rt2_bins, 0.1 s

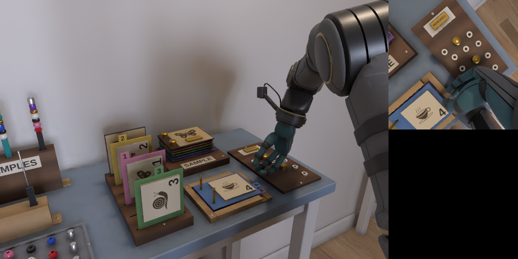R 460 -171 49, 7 81 -58, 0 -58 -81, 13, tips 13 26 104, 18 51 106, 3 52 105. Base. Camera 48 268 399, 77 -50 -40, -55 -84 -2

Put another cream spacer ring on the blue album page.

0 129 127 129 122 120 145 213 128 128 128 128 128 128 128 128 128 128 128 128
